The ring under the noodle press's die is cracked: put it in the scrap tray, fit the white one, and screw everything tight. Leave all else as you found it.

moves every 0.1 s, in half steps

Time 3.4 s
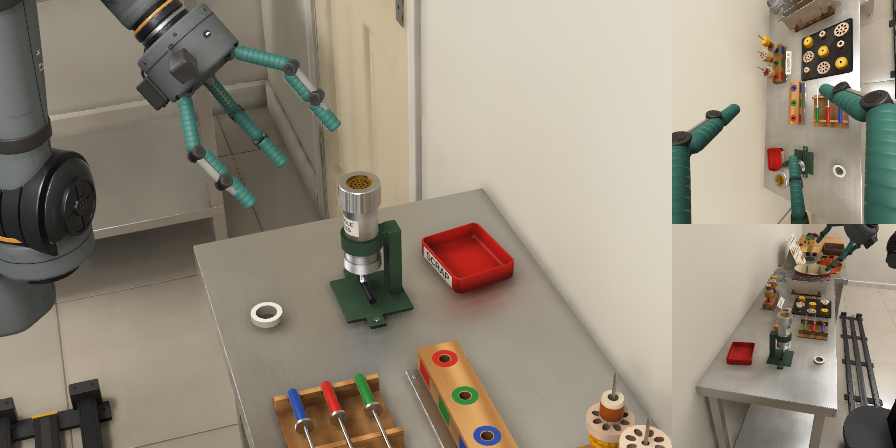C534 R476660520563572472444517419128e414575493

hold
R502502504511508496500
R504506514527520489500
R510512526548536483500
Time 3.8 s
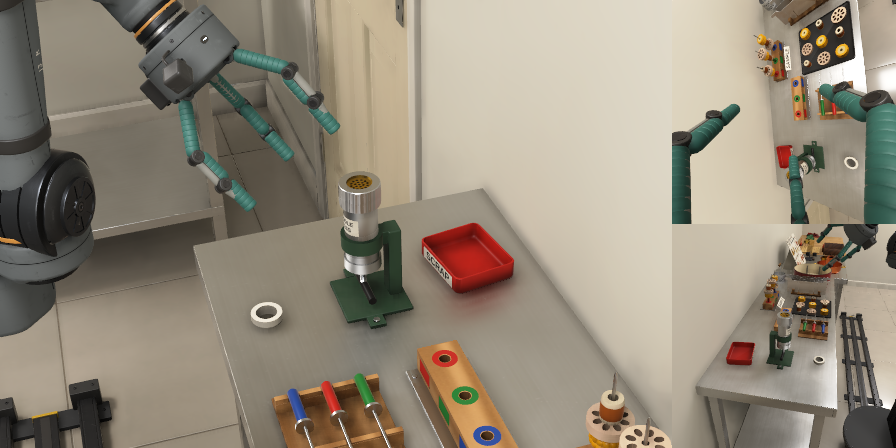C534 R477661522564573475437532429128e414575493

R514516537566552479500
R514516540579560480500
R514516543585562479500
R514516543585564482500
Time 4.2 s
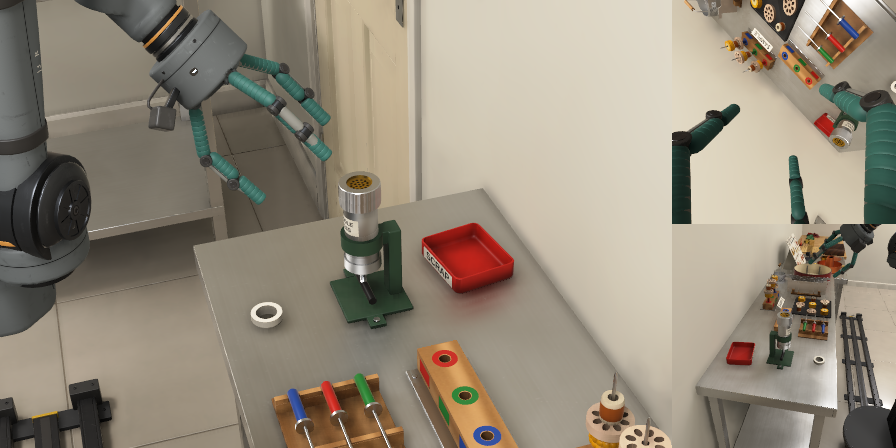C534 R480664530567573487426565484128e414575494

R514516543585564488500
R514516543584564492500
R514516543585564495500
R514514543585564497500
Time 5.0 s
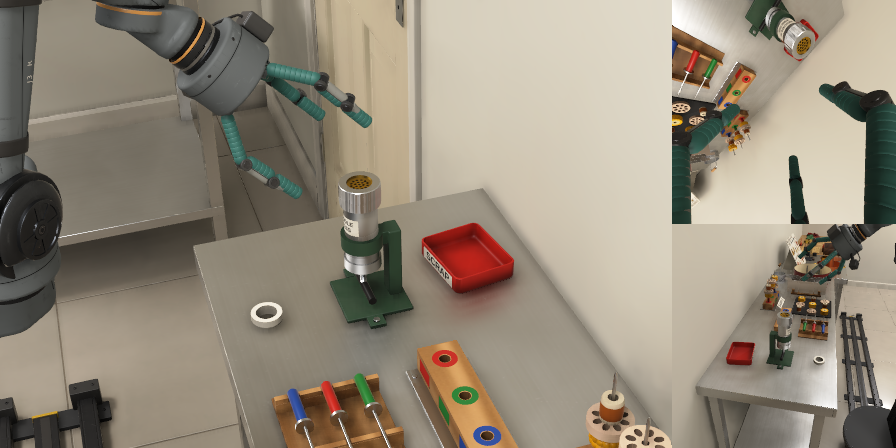C534 R487671550569571510493493599128e416579502

R514510546580572516500
R516514544573574524500
R514518543567574532500
R513520541560578537500
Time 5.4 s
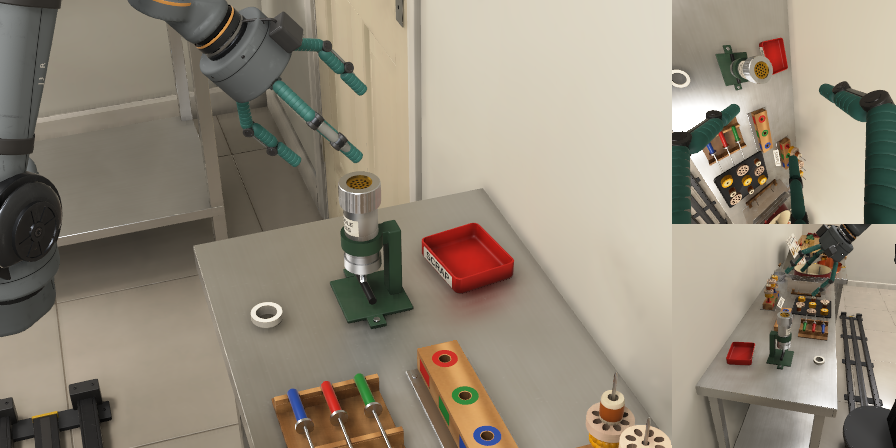C534 R490674559560579512552450569128e420582507

R511522540554580542462
R511526540546582545500
R509528539537584546500
R508528540527588549500
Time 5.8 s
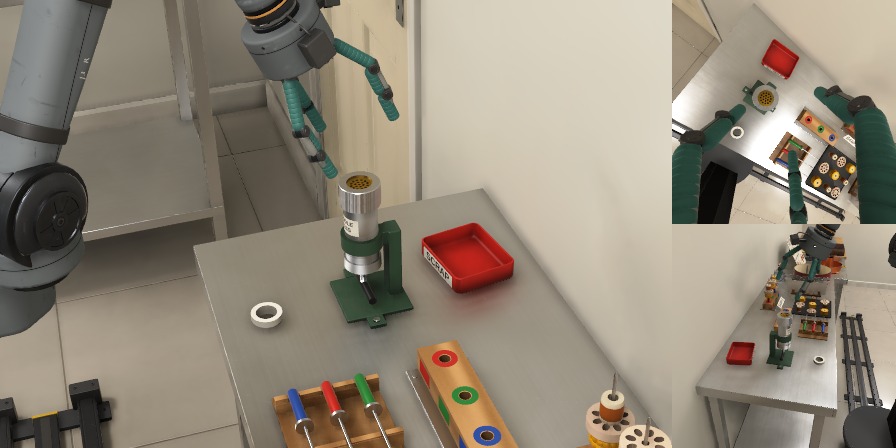C534 R492680568536593507593464503110e432586517

R507528539519588549500
R505526535512580546500
R506522528505570538500
R503516521501554527500
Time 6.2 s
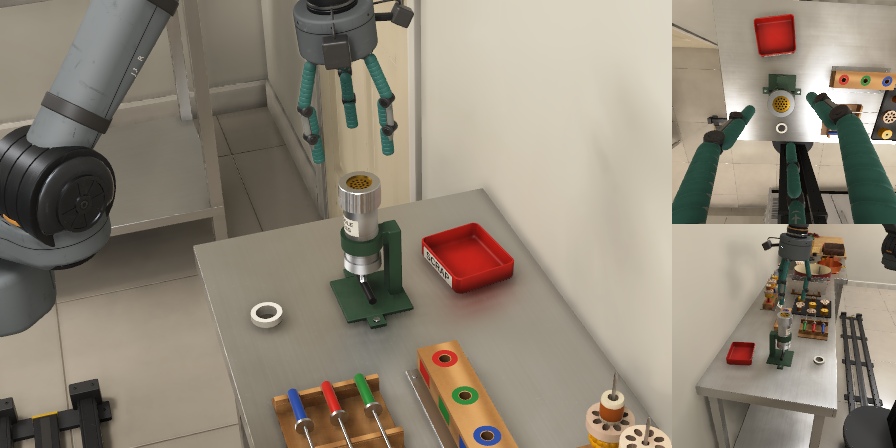C534 R494685575506600501584496447090e449594531

R501510514499536517500
R501506506498520509500
R502504501
hold
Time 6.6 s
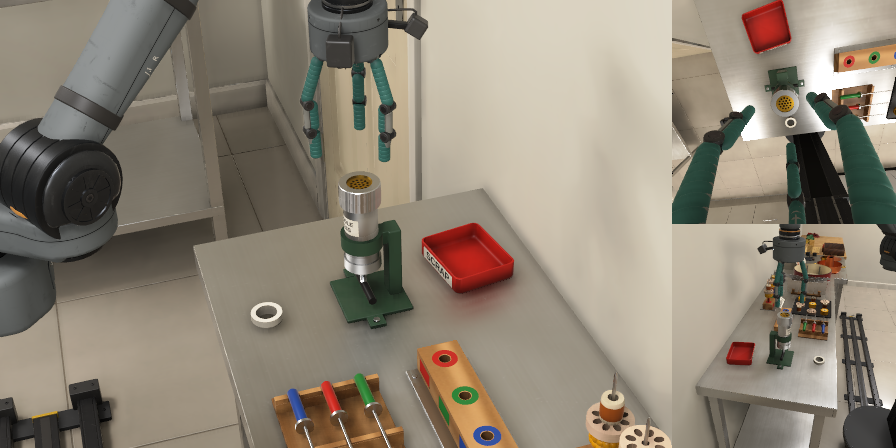C534 R494686577500600500577500436090e454598535

hold
R501502498500500500486
R501510498500506500500
R503522500500512500500
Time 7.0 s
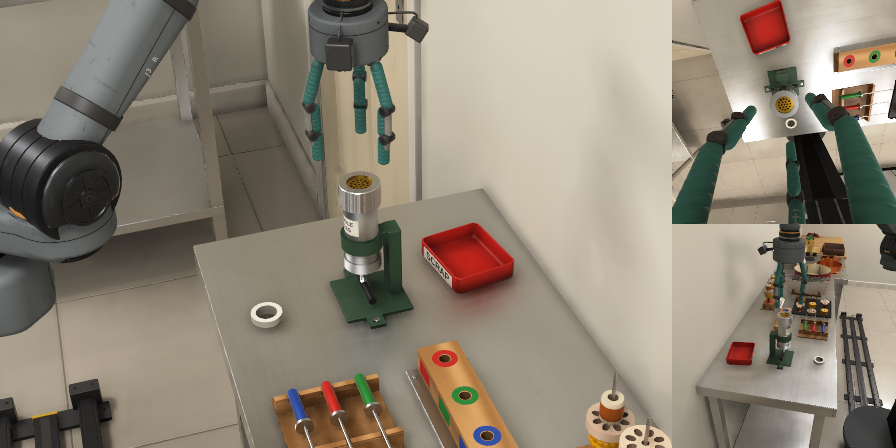C534 R494688577500600500575500434083e454598535

R506536499500520500500
R507550501500526500500
R506560502500522500500
R503564503500514500500
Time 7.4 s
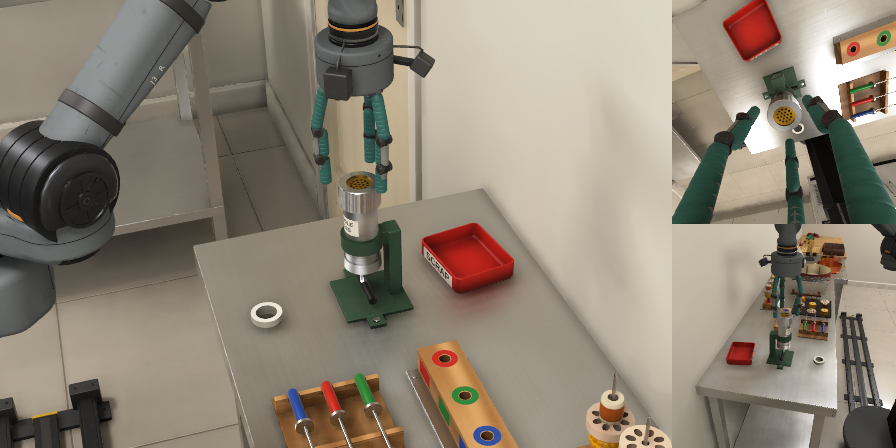C534 R495700577500600500563500422076e457603537

R502552501501506498500
R501534498501502498472
R498516499
R500506500
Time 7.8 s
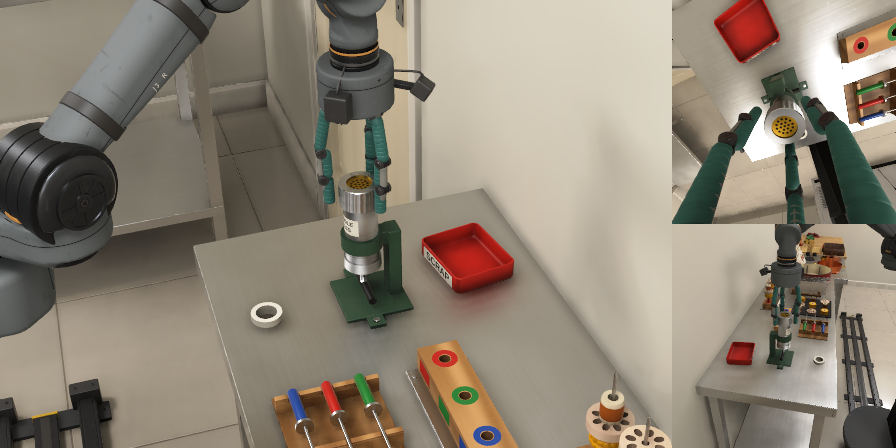C534 R495706577500600500562500421067e458607538

hold
R500500500
hold
hold
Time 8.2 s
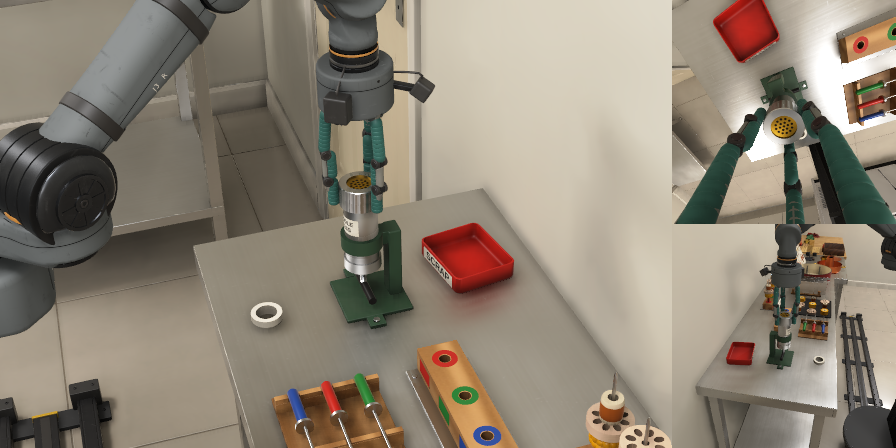C534 R495706577500600500562500421057e458607538

hold
hold
R502500501500484500500e498506496
R502500501500466500500
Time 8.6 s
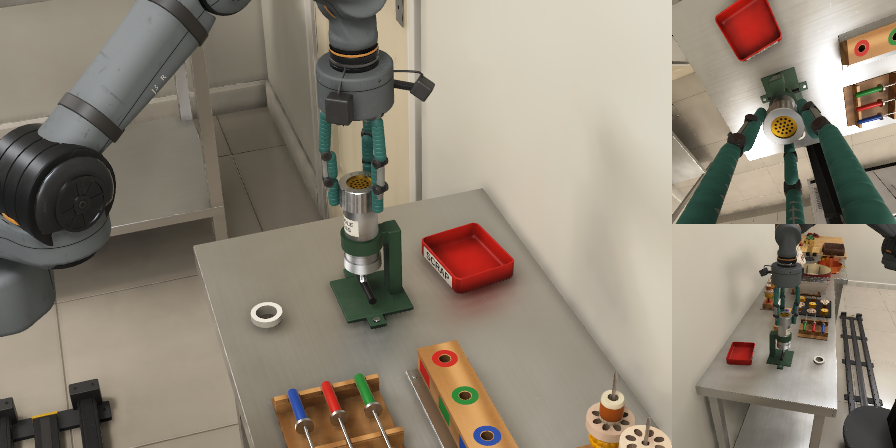C534 R495706577500600500567500426057e458607538

R502500501500444500500
R502500501500424500500
R502500501500408500500
R500500500500396500500
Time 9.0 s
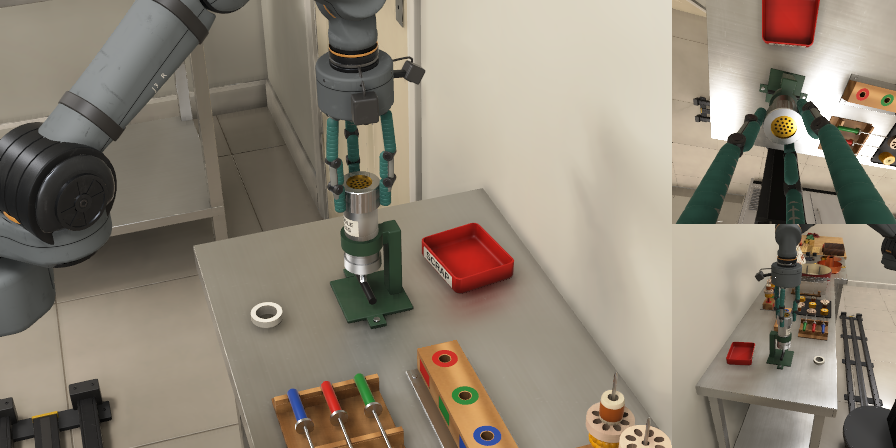C534 R495706577500600500597500478057e458607538

R500500500500392500500
R500500500500392500500
R500500500500390500500
R500500500500392500500e500500500
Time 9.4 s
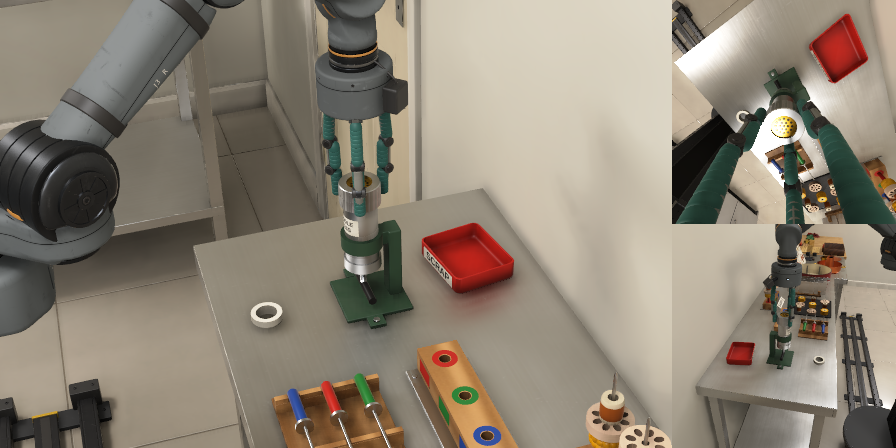C534 R495706577500600500582500557057e458606539

R500500500500392500500
R501500498500390500500
R501500498500390500500
R501500498500392500500
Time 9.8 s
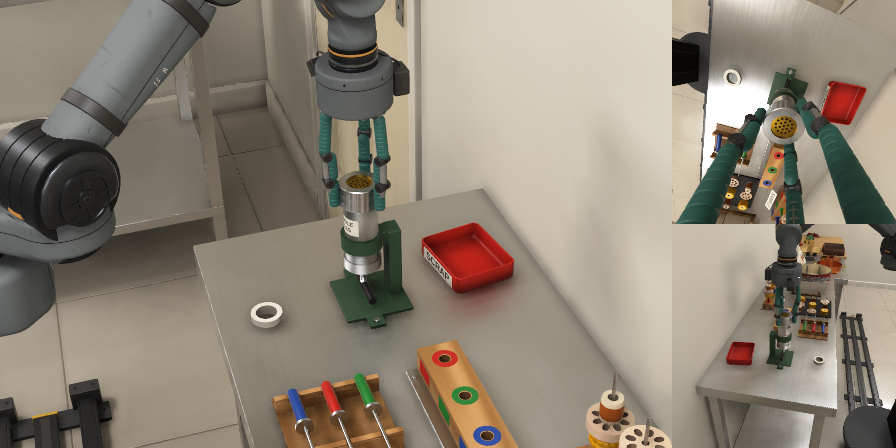C534 R495706577500600500523500597057e458605539

R501500498500392500500
R501500498500390500500e501506498
R501500498500390500500
R501500498500392500500
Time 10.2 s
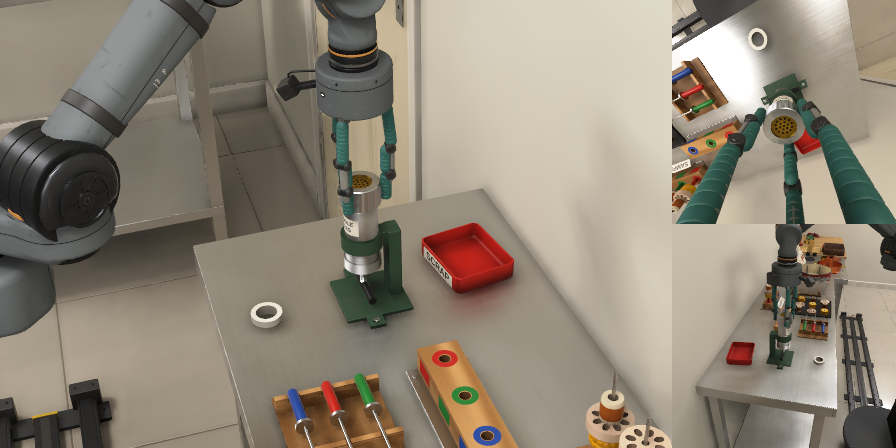C534 R495706577500600500435500576057e458605539

R501500498498392499500
R501500498498390499500
R501500498498392499500
R501500498498390499500
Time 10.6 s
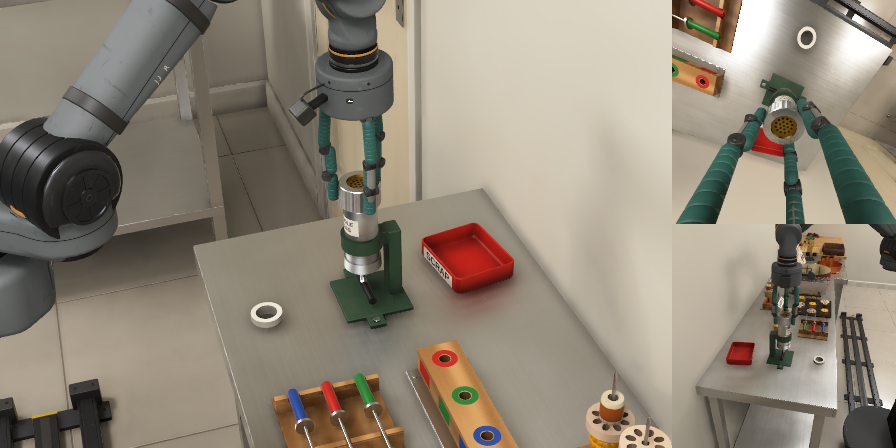C534 R495706577500600500400500503057e458604539

R501502498498390499500
R500502500498392499500
R500502500500392500500
R500502500500390500500e500502500
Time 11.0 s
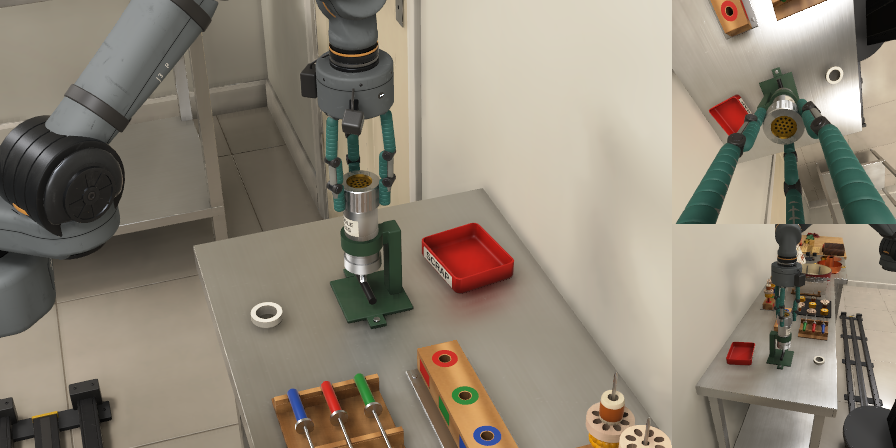C534 R495706577500600500431500428057e459604540

R500502500500390500500
R500502500500390500500
R500502500500390500500
R500502500500398500500
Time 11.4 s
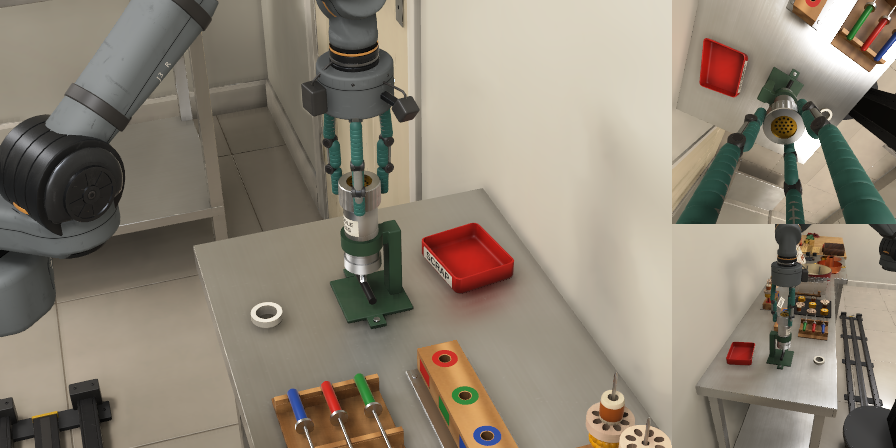C534 R495706577500600500507500400057e459604540

R500502500500438500500
R500502500500478500500
hold
hold
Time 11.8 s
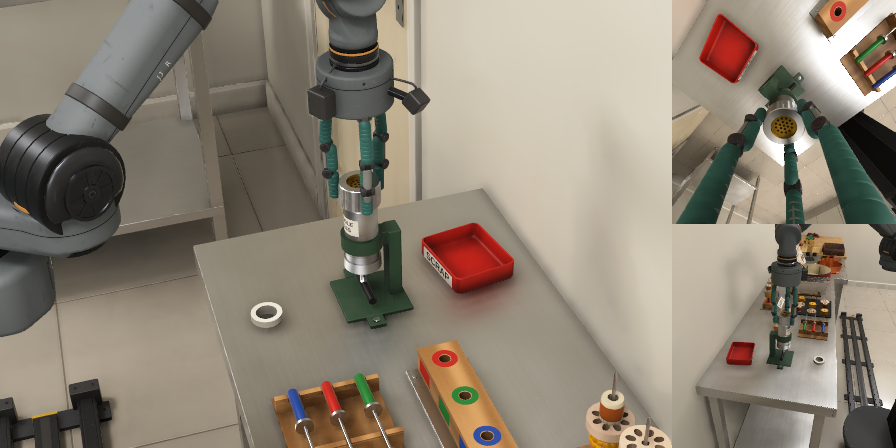C534 R495706577500600500525500403057e459603540

R500500500500502500511
R500500500500510500500
R500500500500548500500e500506497
R500500500500588500500
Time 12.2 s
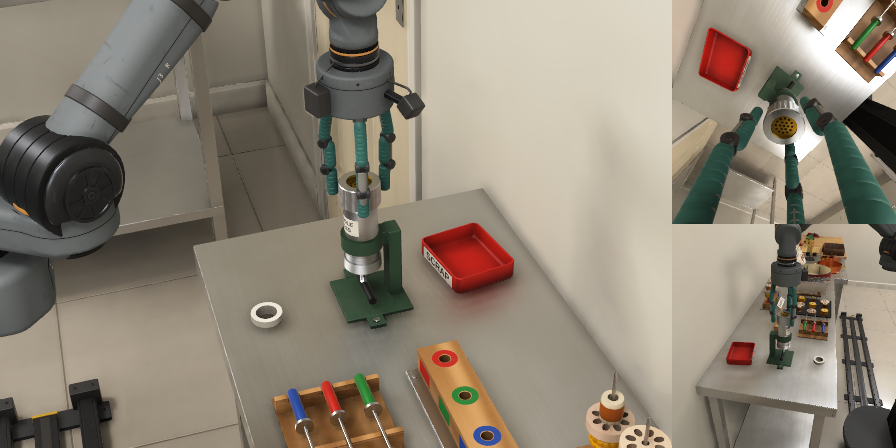C534 R495706576500600500499500400068e459604540

R500500500500606500500
R500498500501608498500
R500500500500610500500
R500500500500608500500e500506497
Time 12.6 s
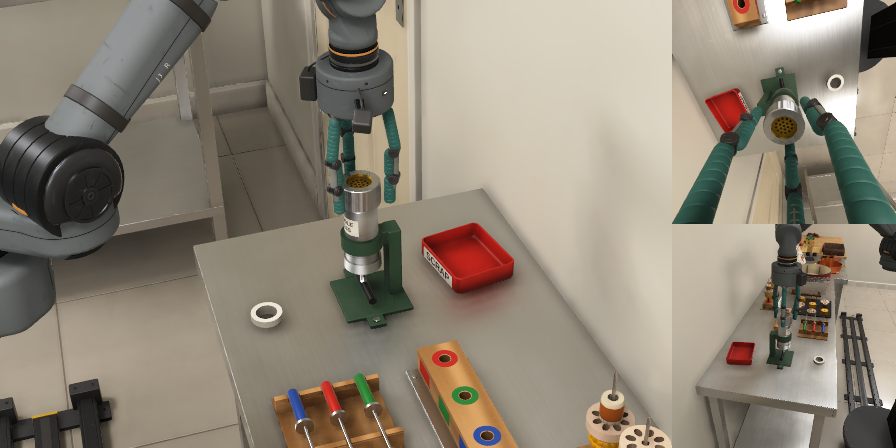C534 R495706576500600500426500433068e459604539

R500500500500608500500
R500500500500608500500
R500500500500608500500
R499500502500608500500
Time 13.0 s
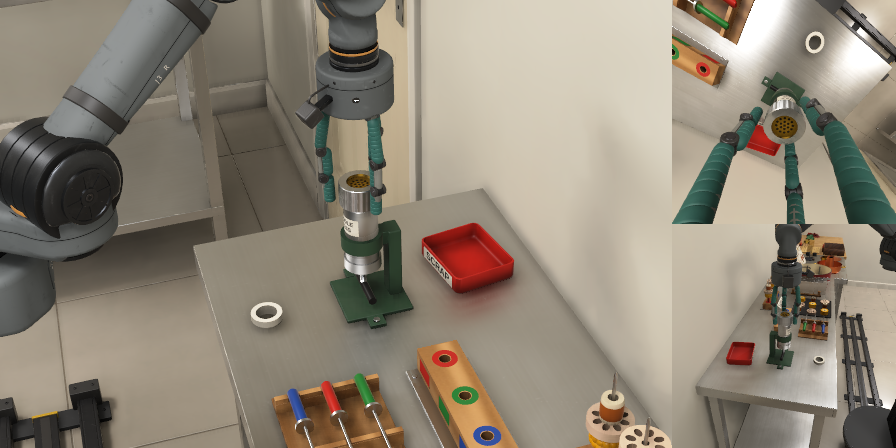C534 R495706576500600500400500510068e458604539

R500500500500608500500
R500500500500608500500
R500500500500608500500e498504496
R500500500500610500500
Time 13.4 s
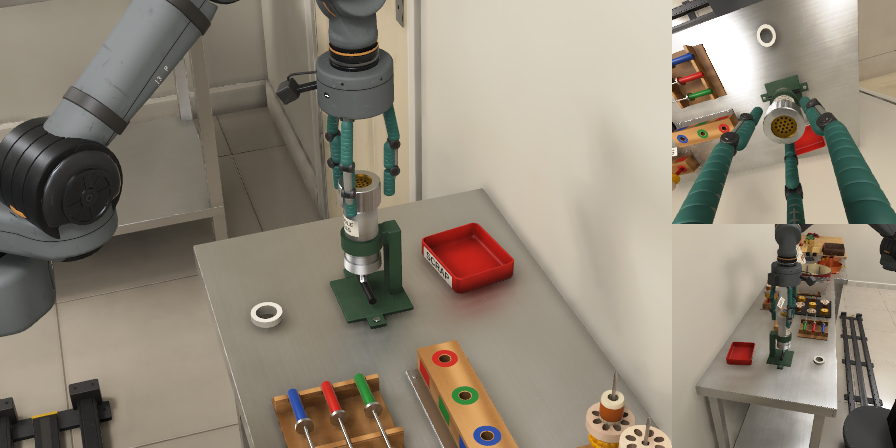C534 R495706577500600500432500573068e458605539

R500500500501610498500
R500500500501608498500
R500500500500608500500e500506497
R500500500500610500500
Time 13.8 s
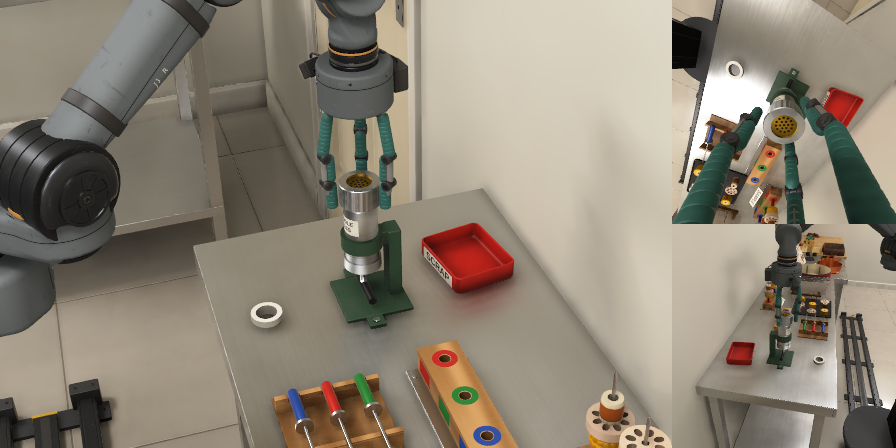C534 R495706577500600500509500600068e458605539

R500500500500608500500
R500500500500608500500
R500500500500608500500
R500500500500600500480
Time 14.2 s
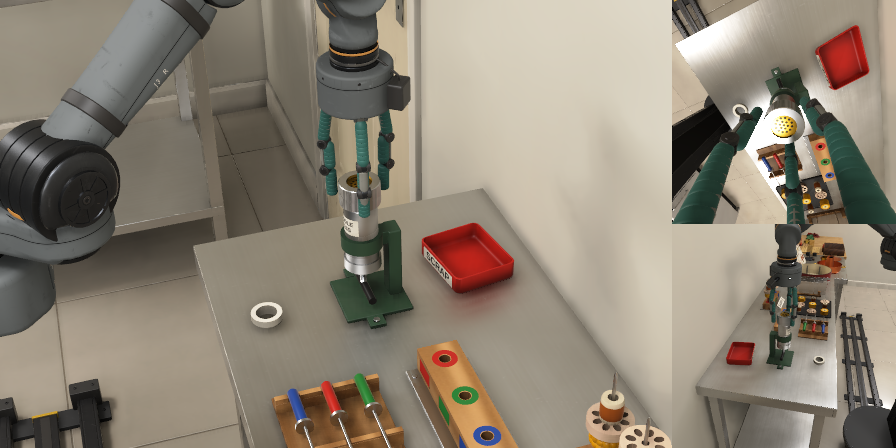C534 R495706577500600500585500553068e458606539

R500500500500564500500
R500500500501518498500
R500500500501458498500e498506496
R500500500500412500500
